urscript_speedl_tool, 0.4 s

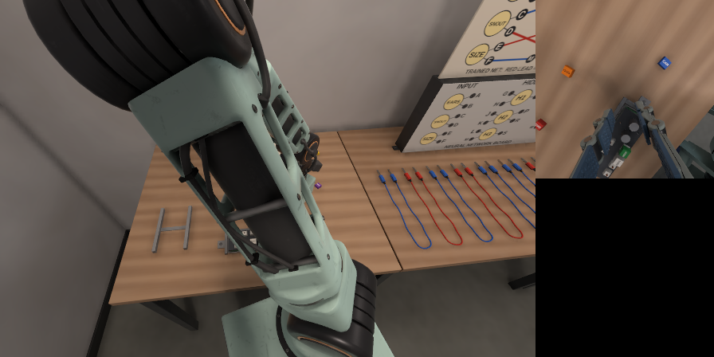R 55 592 351, -2 100 -1, 81 1 -59, 38. Base. Camera 665, 0 77 64, 100 0 0

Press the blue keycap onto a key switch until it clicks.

speedl(in_tool([0.105, 0.190, 0.034, 0.02, 0.00, -1.15]), a=5)
rq_move(185)
set_base([0.000, 0.000, 0.000])
